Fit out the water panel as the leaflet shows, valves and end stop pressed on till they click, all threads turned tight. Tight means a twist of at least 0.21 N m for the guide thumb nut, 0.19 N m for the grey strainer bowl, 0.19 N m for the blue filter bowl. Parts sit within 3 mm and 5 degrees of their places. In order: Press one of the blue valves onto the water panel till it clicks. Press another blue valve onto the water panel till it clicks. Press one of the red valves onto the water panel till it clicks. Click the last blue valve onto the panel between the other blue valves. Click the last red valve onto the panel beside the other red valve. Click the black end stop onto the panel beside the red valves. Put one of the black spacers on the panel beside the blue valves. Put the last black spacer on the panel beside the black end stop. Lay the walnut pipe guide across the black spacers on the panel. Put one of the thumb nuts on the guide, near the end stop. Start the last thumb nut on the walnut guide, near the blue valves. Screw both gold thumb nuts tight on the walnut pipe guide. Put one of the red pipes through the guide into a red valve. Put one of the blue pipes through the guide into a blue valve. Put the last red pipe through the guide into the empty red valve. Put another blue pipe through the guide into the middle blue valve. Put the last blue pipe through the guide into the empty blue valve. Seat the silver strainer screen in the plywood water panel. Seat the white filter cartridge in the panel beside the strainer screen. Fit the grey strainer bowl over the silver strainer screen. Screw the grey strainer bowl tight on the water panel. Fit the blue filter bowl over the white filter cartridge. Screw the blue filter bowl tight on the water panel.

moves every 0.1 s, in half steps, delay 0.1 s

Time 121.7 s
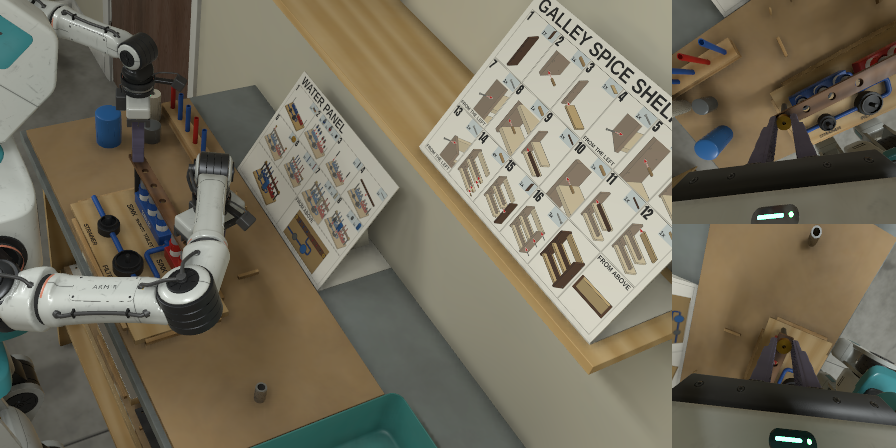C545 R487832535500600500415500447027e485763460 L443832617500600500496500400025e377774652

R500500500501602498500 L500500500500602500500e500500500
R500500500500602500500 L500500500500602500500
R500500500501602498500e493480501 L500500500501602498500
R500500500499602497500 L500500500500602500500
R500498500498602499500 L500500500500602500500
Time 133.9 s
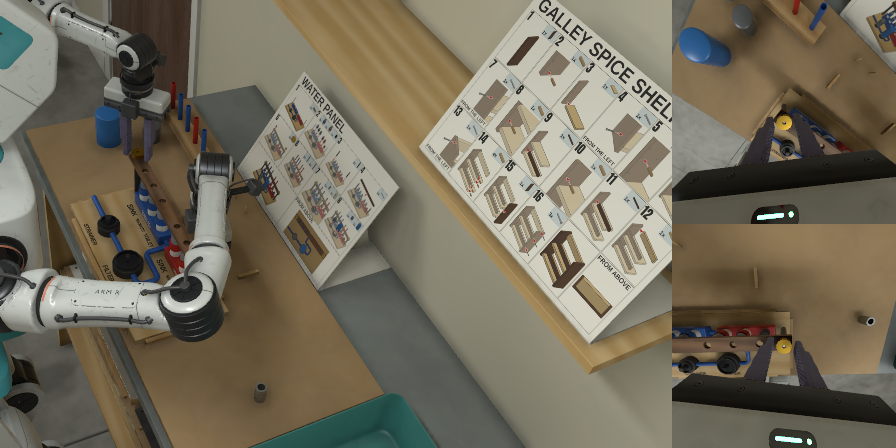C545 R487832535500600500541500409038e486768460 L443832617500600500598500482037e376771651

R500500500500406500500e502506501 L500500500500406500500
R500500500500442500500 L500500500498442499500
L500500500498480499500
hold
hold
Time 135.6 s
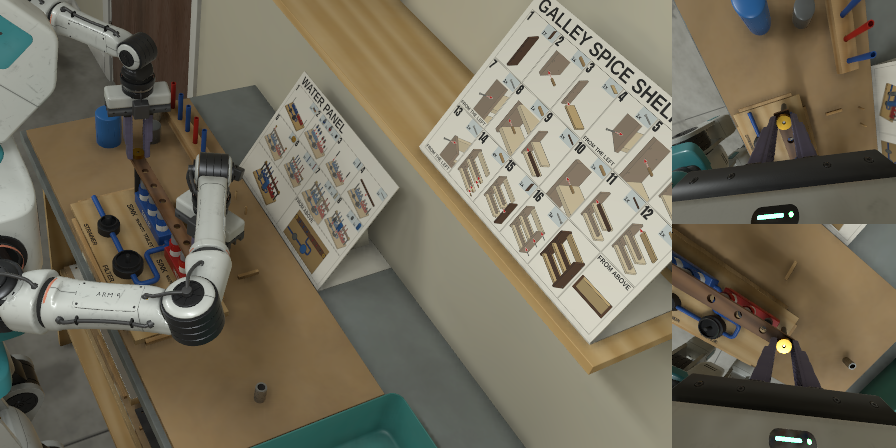C545 R487832535500600500574500433027e486769460 L443832617500600500597500524025e376770651

R500500500500602500500e496484503 L500500500500602500500
R500500500498602499500 L500500500500602500500
R500500500498602499500 L500500500501602498500e500502500
R500500500499602497500 L500500500501602498500
R500500500499602497500 L500500500500602500500
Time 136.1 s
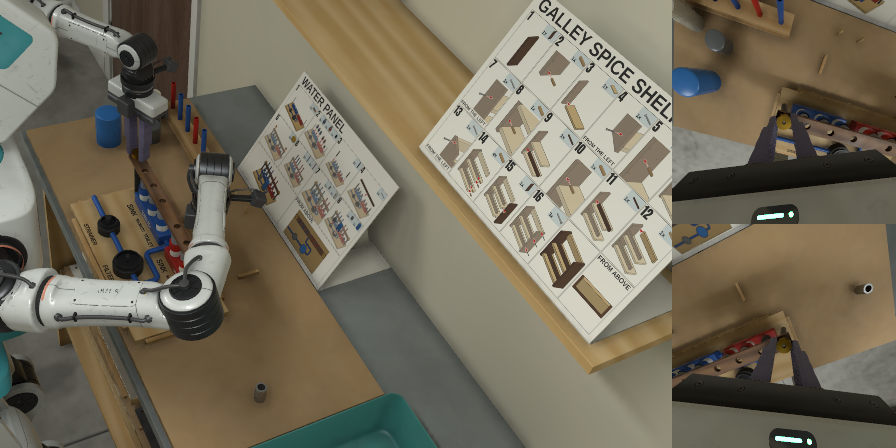C545 R487832535500600500486500401027e486766460 L443832617500600500574500433025e376772651

R500500500500600500500e496486500 L500500500500602500500
R500500500500602500500 L500500500500600500500
R500500500500602500500 L500500500500600500500e500500500
R500500500501602498500 L500500500500602500500
R500500500501602498500 L500500500500602500500
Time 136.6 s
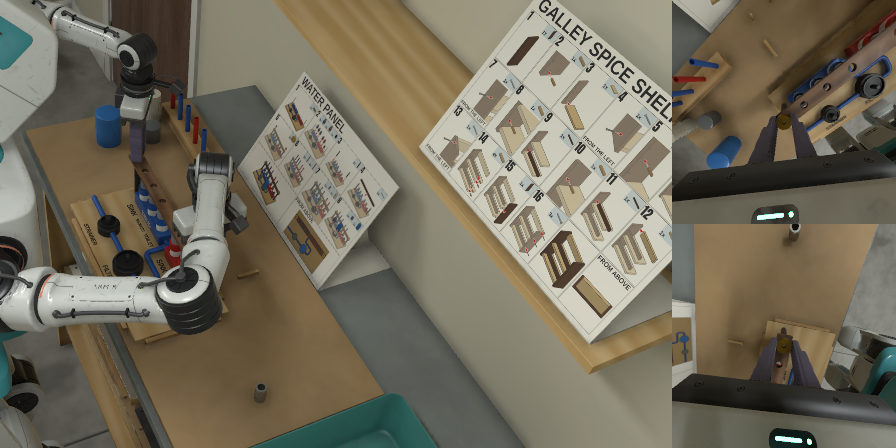C545 R487832535500600500410500456027e485763460 L443832617500600500486500401025e377774652

R500500500501602498500e495482502 L500500500501602498500
R500498500501602498500 L500500500501602498500
R500498500499600497500 L500500500500602500500
R500498500498600499500 L500498500501602498500e500504500
R498498499500602500500 L500498500501602498500
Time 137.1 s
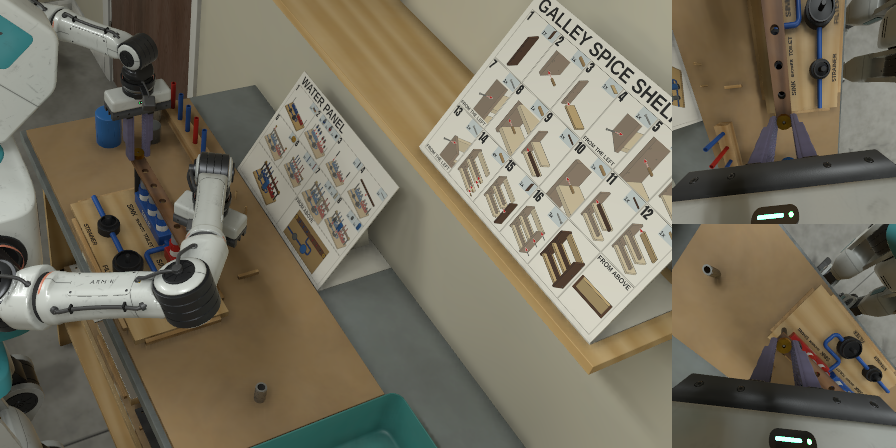C545 R488832535500600500419500558027e483758460 L443832617500600500406500466025e377776652

R498498499501602498500e492478502 L500498500500602500500
R498498499499602497500 L500498500500602500500
R498498499498602499500 L500498500501602498500
R498498499500602500500 L500498500501602498500e497500501
R498498499500602500500 L500498500500602500500
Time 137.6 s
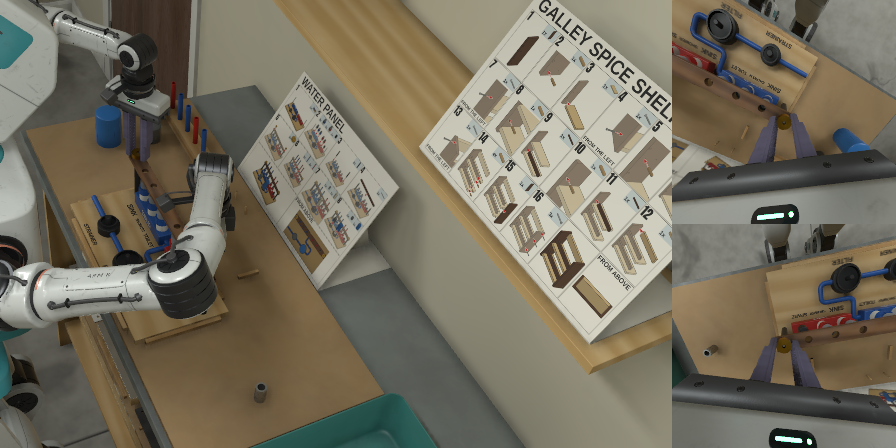C545 R488832535500600500493500600027e482755460 L443832617500600500414500551025e378778652

R500498500500602500500e490478506 L500498500500602500500
R500498500500602500500 L500498500500602500500
R500498500498602499500 L500498500500602500500
R500498500498602499500 L500498500500600500500e500502500
R500498500501578498511 L500498500500578500512
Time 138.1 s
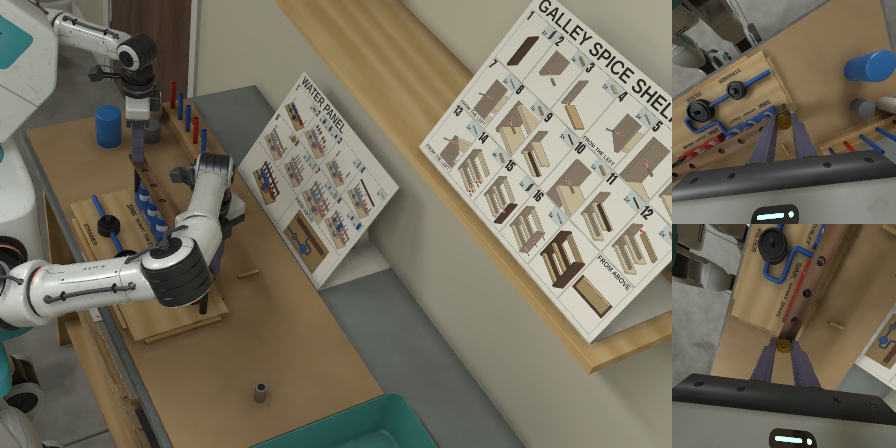C545 R488832535500600500579500561027e479749462 L443832617500600500495500600025e378779652

R500498500500536500500 L500498500500538500500
R500498500500508500500
hold
hold
hold
